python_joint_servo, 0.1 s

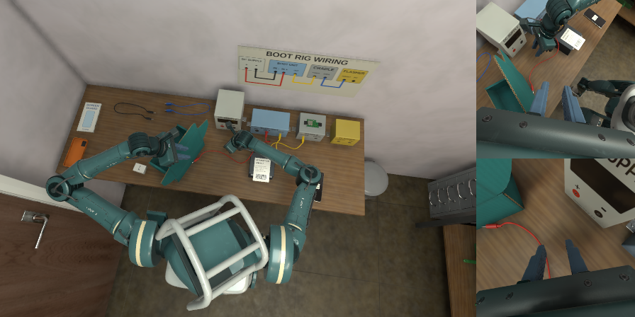R joints 75 21 -89 85 -107 58 9, 531 16 79, 23 37 -90, 83 -56 -1, 34. L joints 113 67 -84 127 -63 73 -4, 364 154 357, 21 -50 -84, -93 -38 -1, 24. Torso joints 456. Base. Camera 47 -77 1322, 31 3 -95, 12 -99 0
right.servo_j([1.305, 0.362, -1.560, 1.475, -1.873, 1.019, 0.165])
right.gripper.move(0.034)
left.servo_j([1.980, 1.169, -1.461, 2.209, -1.107, 1.278, -0.073])
left.gripper.move(0.024)
torso.move(0.456)
base.move(0.000, 0.000, 0.000)

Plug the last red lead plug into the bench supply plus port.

right.servo_j([1.277, 0.258, -1.557, 1.360, -1.779, 0.994, -0.112])
